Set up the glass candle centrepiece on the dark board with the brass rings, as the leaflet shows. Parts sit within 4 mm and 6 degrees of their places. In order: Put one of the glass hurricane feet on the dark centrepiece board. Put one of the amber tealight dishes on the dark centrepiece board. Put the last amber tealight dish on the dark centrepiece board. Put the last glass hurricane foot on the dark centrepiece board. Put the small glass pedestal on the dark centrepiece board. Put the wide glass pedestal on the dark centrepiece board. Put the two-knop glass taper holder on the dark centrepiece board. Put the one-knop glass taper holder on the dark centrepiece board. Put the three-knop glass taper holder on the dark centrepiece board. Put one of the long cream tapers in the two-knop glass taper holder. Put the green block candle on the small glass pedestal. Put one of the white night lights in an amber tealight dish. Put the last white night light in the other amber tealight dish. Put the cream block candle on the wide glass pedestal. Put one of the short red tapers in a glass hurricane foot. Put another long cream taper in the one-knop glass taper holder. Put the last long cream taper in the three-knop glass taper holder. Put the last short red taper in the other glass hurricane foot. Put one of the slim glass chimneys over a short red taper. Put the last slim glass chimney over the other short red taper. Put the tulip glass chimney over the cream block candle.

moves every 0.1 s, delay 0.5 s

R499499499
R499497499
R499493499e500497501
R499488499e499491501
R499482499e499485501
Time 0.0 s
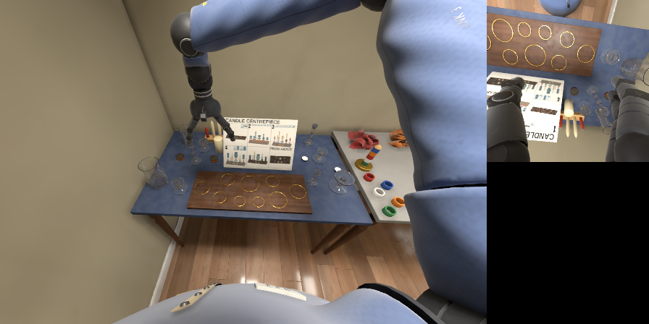C548 R462609386500600500400500499152t500408677i515590678m485590678e564493360

R499478498e500482501
R499474499e500479500
R499474499e500479500
R499475499e499480500
R499479499e499482501
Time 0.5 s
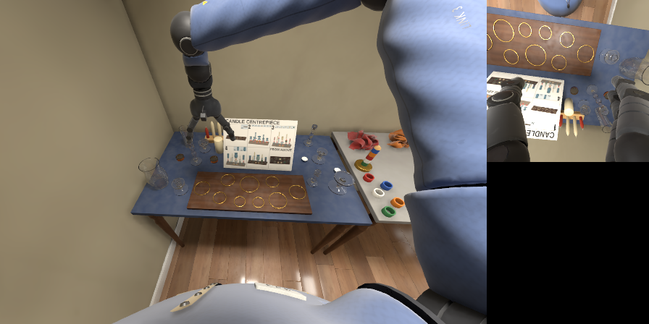C548 R462608386500600500400500499152t500408677i515590678m485590678e564493360

R498480499e499482501
R498480498e499483502
R499478498e500482502
R499477499e500480501
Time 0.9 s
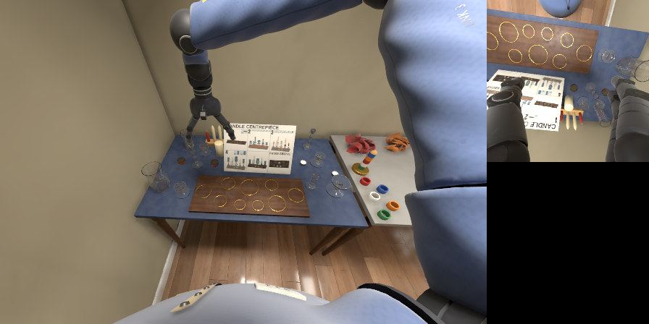C548 R462607386500600500400500499152t500408677i515590678m485590678e564492360

R499478499e500480501
R499478498e499481501
R499477498e500481501
R499477499e500481501
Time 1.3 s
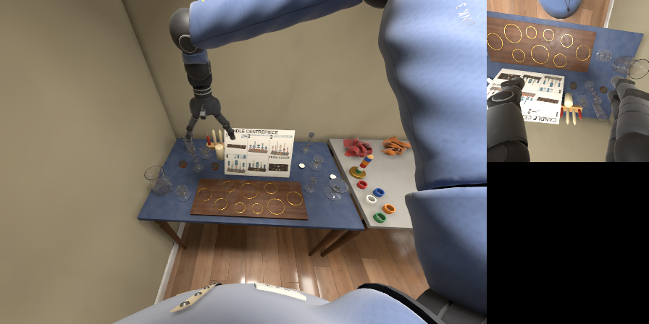C548 R462607386500600500400500499152t500408677i515590678m485590678e564492360

R499477499e499481501
R499478499e499481501
R498479499e499482501
R498481499e499483502
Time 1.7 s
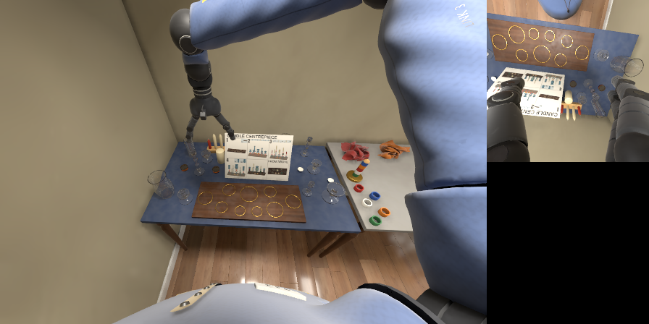C548 R462607386500600500400500499152t500408677i515590678m485590678e564492360

R499479498e500482502
R499476498e500479501
R499477499e500480501
R499483499e499483502
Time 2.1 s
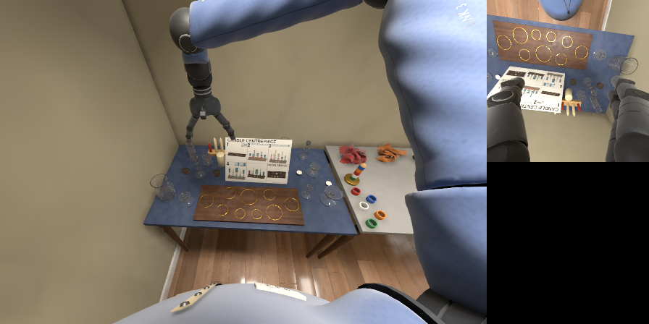C548 R462607386500600500400500499152t500408677i515590678m485590678e564492360

R499489499e499489503
R499494499
hold
hold
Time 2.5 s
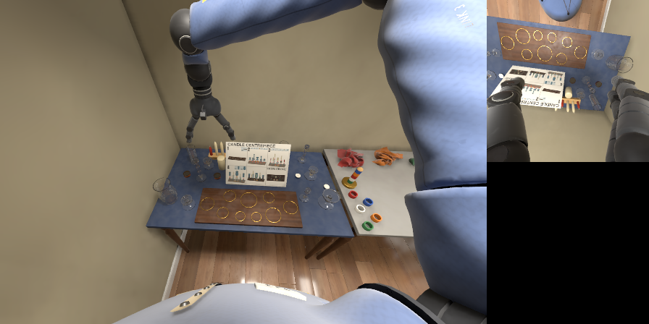C548 R462607386500600500400500499152t500408677i515590678m485590678e564492360

hold
R498498498
hold
B503503499
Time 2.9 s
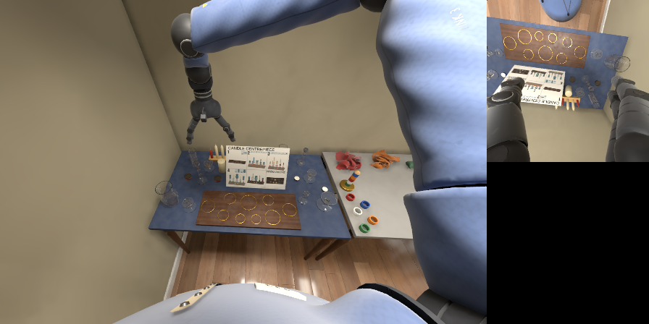C548 R462609386500600500400500499152t500408677i515590678m485590678e564493360

B511510498
B520520496
B528528494
R495501502 B534534493
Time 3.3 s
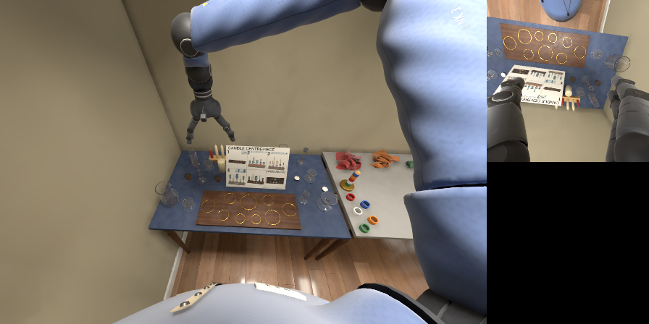C548 R462609386500600500400500499152t500408677i515590678m485590678e564493360

B539538492
B542542491
B543543491
B542541491
